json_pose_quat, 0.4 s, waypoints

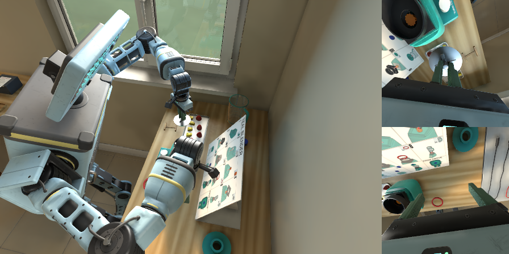R 470 -198 252, 1 0 -100, -20 -98 0, 108. L 453 196 205, 1 0 -100, -57 83 0, 13. Base. Camera 447 -607 1005, 4 68 -74, 100 -5 1
{"right": {"position": [0.470, -0.198, 0.252], "rotation": [0.001, -0.995, 0.102, -0.006], "gripper": 0.108}, "left": {"position": [0.453, 0.196, 0.205], "rotation": [0.006, -0.296, 0.955, 0.000], "gripper": 0.013}, "base": [0.000, 0.000, 0.000]}

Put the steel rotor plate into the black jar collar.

{"right": {"position": [0.470, -0.198, 0.251], "rotation": [0.001, -0.995, 0.102, -0.004]}, "left": {"position": [0.456, 0.061, 0.211], "rotation": [0.008, -0.261, 0.965, -0.002], "gripper": 0.000}}
